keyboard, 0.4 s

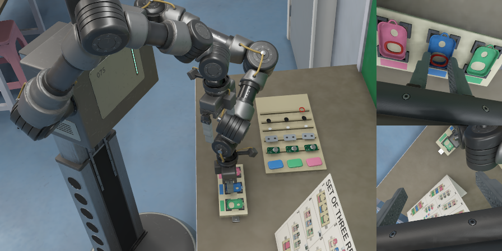R -15 928 995, 0 100 0, 52 0 85, 110. L -3 1316 1106, 0 100 0, 1 0 -100, 28. Camera 1349, -7 68 73, 99 11 0

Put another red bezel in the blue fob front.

L> z5
